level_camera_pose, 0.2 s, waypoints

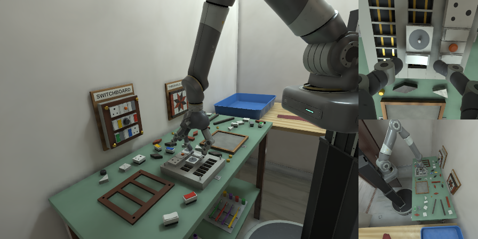R 47 386 713, -2 100 0, -79 -2 62, 49, tips 0 -37 175, 30 113 166, 0 35 178, -30 116 164. Base. Camera 1291, -2 33 94, 100 8 0
R512597428498600500421498562049t500500500i500500500m500500500r500500500 B500500500

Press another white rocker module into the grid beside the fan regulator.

R511596428499600500421500562049t500499501i500511491m500500501r500507495
